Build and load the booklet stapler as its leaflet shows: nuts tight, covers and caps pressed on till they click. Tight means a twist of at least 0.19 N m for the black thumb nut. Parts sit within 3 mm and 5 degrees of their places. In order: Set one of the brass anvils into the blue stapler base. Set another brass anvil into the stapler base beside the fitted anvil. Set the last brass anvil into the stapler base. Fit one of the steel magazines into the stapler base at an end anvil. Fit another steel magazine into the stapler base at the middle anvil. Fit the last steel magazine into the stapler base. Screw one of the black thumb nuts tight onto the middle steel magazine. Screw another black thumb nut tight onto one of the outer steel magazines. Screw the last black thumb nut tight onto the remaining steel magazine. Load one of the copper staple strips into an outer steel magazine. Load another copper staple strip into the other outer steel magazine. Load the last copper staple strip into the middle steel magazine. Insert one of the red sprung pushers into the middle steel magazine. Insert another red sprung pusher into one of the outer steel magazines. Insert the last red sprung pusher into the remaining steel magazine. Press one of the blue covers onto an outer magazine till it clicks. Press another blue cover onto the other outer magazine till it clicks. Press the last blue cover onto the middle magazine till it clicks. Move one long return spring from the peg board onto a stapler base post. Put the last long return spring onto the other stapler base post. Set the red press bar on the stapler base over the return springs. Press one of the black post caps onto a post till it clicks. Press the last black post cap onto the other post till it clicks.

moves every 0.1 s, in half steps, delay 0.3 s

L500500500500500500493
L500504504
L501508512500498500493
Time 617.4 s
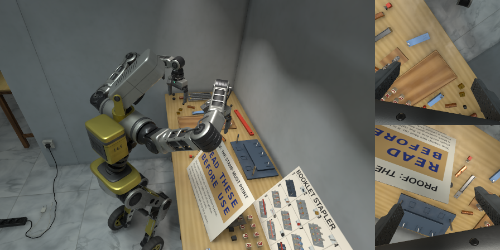C538 R541672467500600500426500567110e522627398 L494679540500600500426500567110e428635568

L500516528500494500500
L501526542500490500493
L501538558500484500500
L500546572500478500493
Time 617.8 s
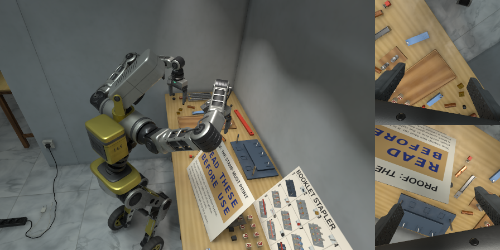C538 R541672467500600500426500567110e522627398 L494680542500600500425500566096e428636569

L499552582500472500500
L501554584500468500493
L501554584500466500500
L501554584502464500493e489524513
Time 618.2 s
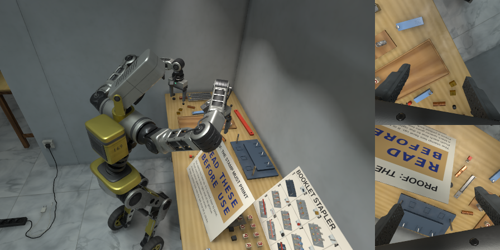C538 R541672467500600500426500567110e522627398 L494689556500600500417500555082e425641573

L501554582502464500500e493522509
L502556578500464498493
L500558572500466498500
L501560566502468500493
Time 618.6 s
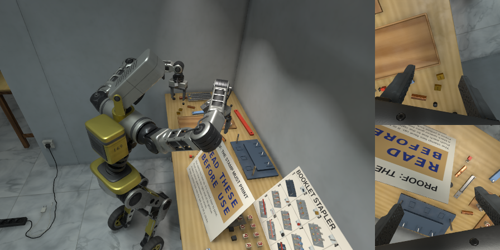C538 R541672467500600500426500567110e522627398 L494701575500600500405500531068e422648577

L501560556502472500500
L500560548500476500496
L501560542500478500500
L501562536500480500500
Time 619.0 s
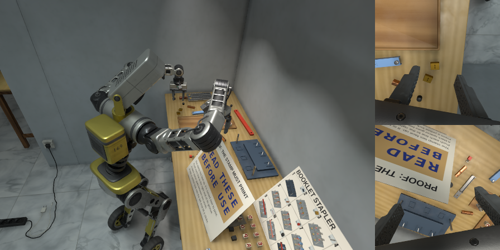C538 R541672467500600500426500567110e522627398 L494714590500600500400500506054e422655579

L502562526502484500500e510526495
L501560518502486500500
L499548510500490498500
L500532504
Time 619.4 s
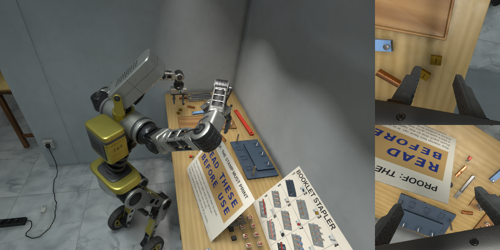C538 R541672467500600500426500567110e522627398 L494728599499600499401499489050e425663579

L500516502
hold
L500502500
hold
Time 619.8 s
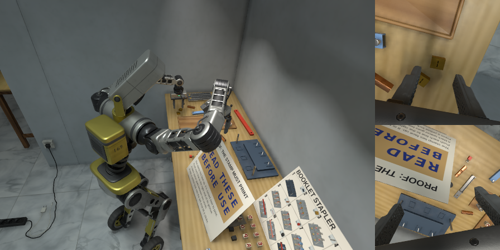C538 R541672467500600500426500567110e522627398 L494737601500600500401500484050e427668579

L500500500500500500493
L500504500
L500510498
L500524498500498500500
L500536498500496500500
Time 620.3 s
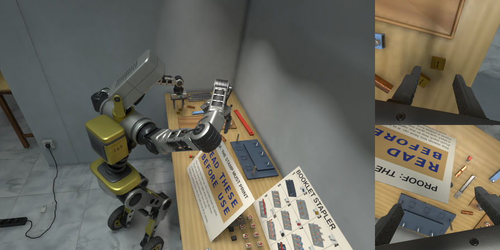C538 R541672467500600500426500567110e522627398 L494738601500600500401500484050e427669579

L500540498
L500536498500498500496
L500528500
L500520500
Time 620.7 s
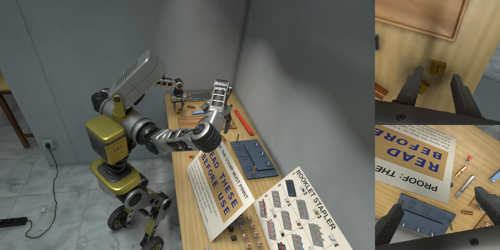C538 R541672467500600500426500567110e522627398 L494744601500600500402500482043e427671578

L500512500
hold
hold
L500500500500500500493
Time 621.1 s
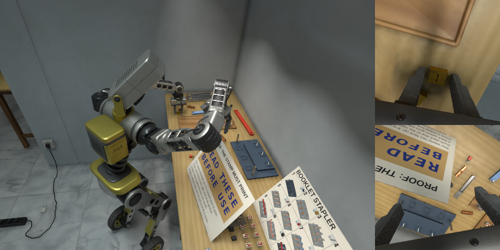C538 R541672467500600500426500567110e522627398 L494749601500600500402500481039e428675578

hold
L500500500500500500493
hold
L500500500500500500493
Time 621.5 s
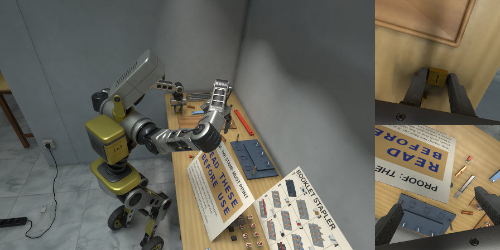C538 R541672467500600500426500567110e522627398 L494750601500600500402500481032e428675578

hold
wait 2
L500490500
L500478500
L500460500e494470503
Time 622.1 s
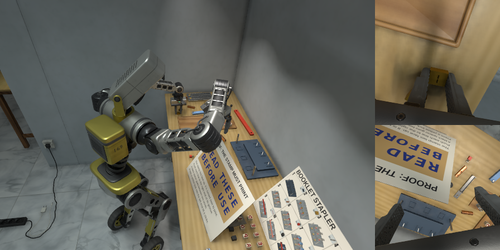C538 R541672467500600500426500567110e522627398 L494750601500600500402500481025e428675578

L498442498
L494422496
L493408493
L491400491
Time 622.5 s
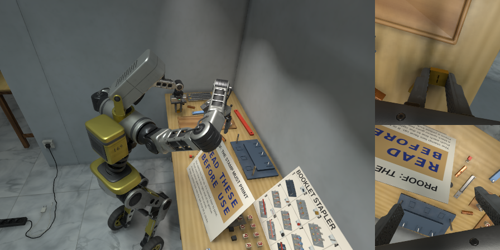C538 R541672467500600500426500567110e522627398 L494743601500600500402500481025e427672578

L489400489500500502500
L487400489e484446499
L485400489e482446497
L485400487e484450495
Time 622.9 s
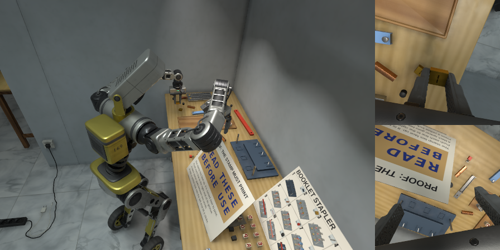C538 R541672467500600500426500567110e522627398 L492723599500600500402500481025e423662580

L485402487e487452491
L485400487
L485400487
L485402485
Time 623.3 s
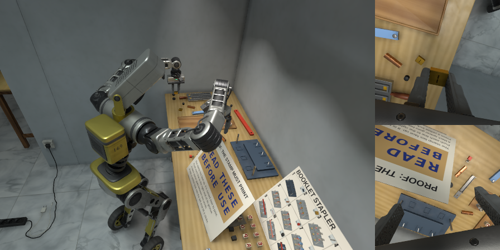C538 R541672467500600500426500567110e522627398 L489701596500600500402500481025e419651580

L487406487
L489418489
L491432491e502466480
L493454493
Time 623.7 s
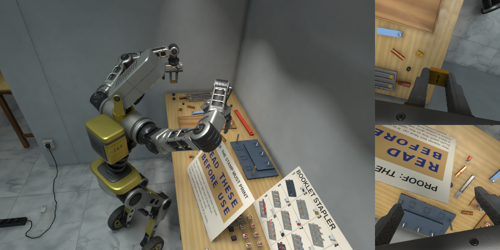C538 R541672467500600500426500567110e522627398 L485679593500600500402500481025e417641577

L496472496
L498488498
hold
hold
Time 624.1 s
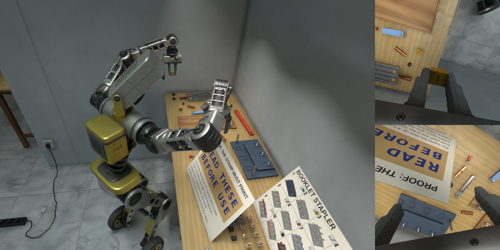C538 R541672467500600500426500567110e522627398 L483666591500600500402500481025e418634573

hold
B500500498
B500500494
B500500488
B500500481
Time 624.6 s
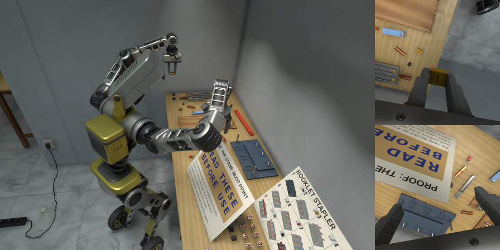C538 R541672467500600500426500567110e522627398 L483665591500600500402500481025e418634573

B500500474
R500500498 B500500467
B500500461
B500500455
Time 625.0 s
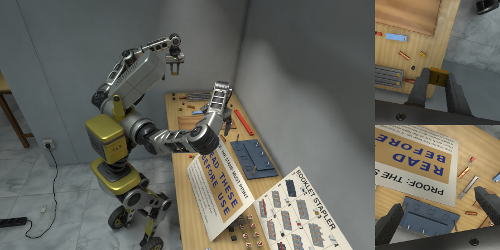C538 R541672462500600500429500570110e519627395 L489665588500600500401500486025e422634573

L502500500 B500500450
B500500445
R500500498 B500500440
L500498498 B500500436
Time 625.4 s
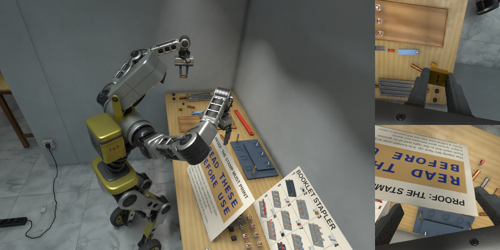C538 R540672447500600500439500579110e510627384 L504665579500600500400500498025e434634573

B500500432
B500500428
B500500424
L502500499 B500500422
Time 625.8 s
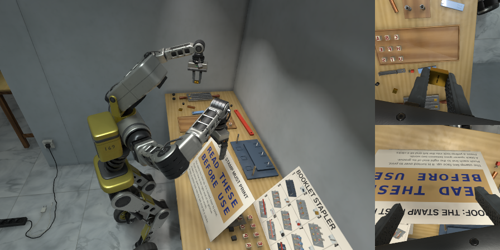C538 R534672425500600500455500589110e494627370 L524665562499600500402499517025e454634569

B500500420
B500500419
B500500418
B500500417
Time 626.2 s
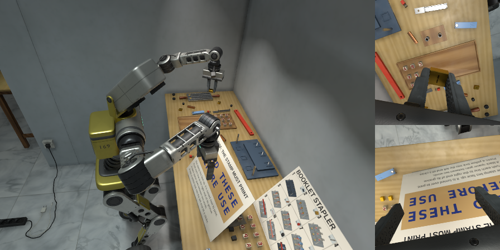C538 R522672401500600500477500597110e470627356 L544665536499600500408499540025e477634559

B500500417
B500500418
B500500419
B500500421
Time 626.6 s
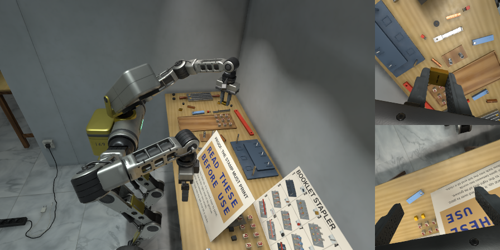C538 R502672379500600500502500600110e441627349 L558665503500600500422499562025e499634543

B500500423
B500500426
B500500429
B500500433
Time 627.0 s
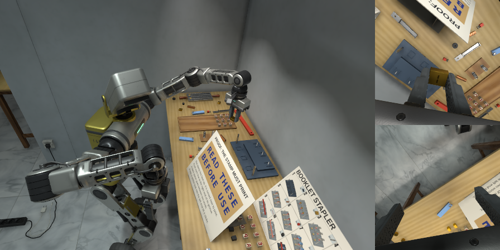C538 R478672362500600500527500596110e411627348 L563665469500600500439499579025e516634522

L499500502 B500500437
B500500442
B500500447
B500500452
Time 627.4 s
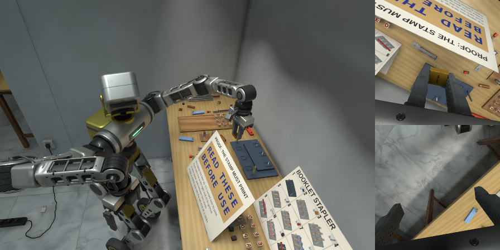C538 R455672353500600500547500588110e386627354 L561665440500600501458499591025e526634501

B500500457
R502500500 B500500463
B500500470
L502500502 B500500477
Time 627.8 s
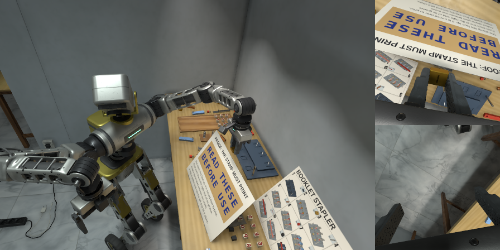C538 R436672350500600500560500580110e368627362 L555665418500600501473499596025e531634484

B500500483
R502500500 B500500489
hold
hold
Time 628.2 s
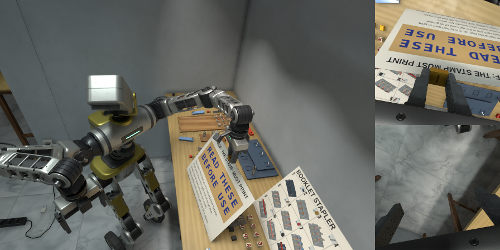C538 R427672350500600500567500574110e358627368 L551665408500600500481500598025e532634473

hold
hold
hold
E505500
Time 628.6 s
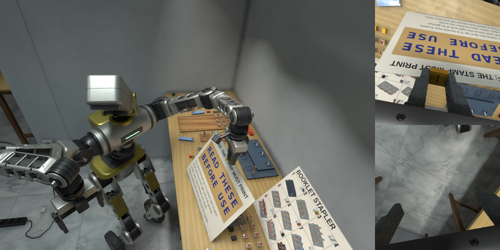C538 R425672350500600500568500573110e357627370 L550665406500600500482500598025e532634472

E520501
E544501
E571502
E597503
E621504
E641505
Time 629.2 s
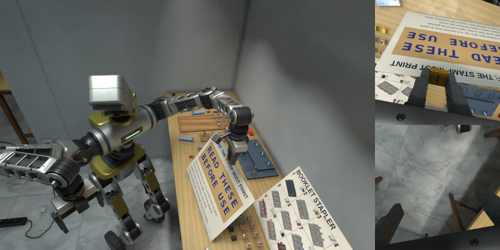C538 R425672349500600500568500573110e357627370 L550665406500600500482500598025e532634472

E656505
E666505
E671505
E669505
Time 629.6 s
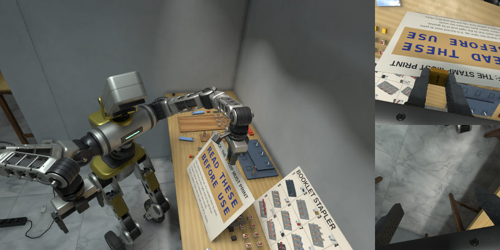C538 R425672349500600500568500573110e357627370 L550665406500600500482500598025e532634472

E662505
E649505
E632504
E610503
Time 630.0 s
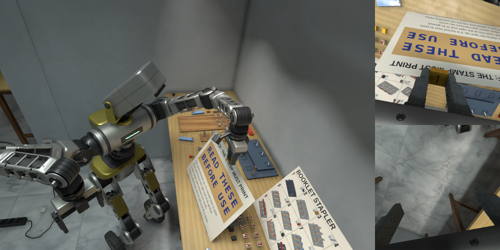C538 R425672350500600500568500573110e357627370 L550665406500600500482500598025e532634472

E585502
E556502
hold
hold
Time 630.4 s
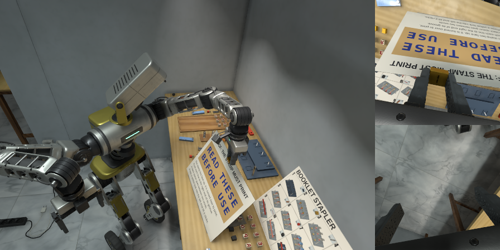C538 R425672350500600500568500573110e357627370 L550665406500600500482500598025e532634472

hold
hold
hold
hold
